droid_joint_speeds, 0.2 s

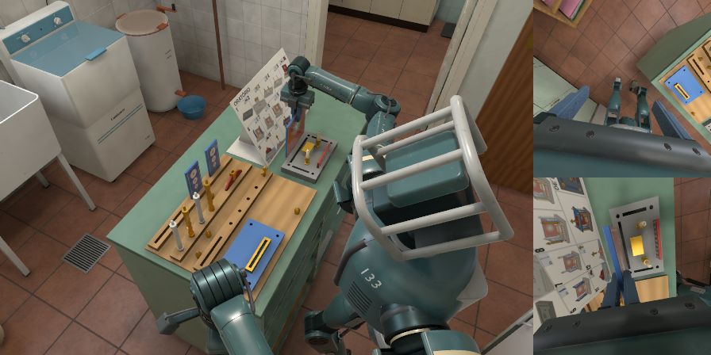R joints 104 116 -91 85 -100 100 -92, 172 -697 205, -2 -4 -100, -86 51 0, 8. L joints 132 38 -102 102 -55 97 -116, 391 145 400, 0 0 -100, 0 -100 0, 110. Torso joints 435. Base. Camera 331 391 1108, -3 -66 -75, -100 5 -1

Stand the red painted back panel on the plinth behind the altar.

[-0.03, 0.11, -0.12, -0.11, 0.00, -0.18, -0.19, 1.00, 0.00, 0.00, 0.00, 0.00, 0.00, 0.00, 0.00, 0.00, 0.000, 0.000, 0.000, 0.00]
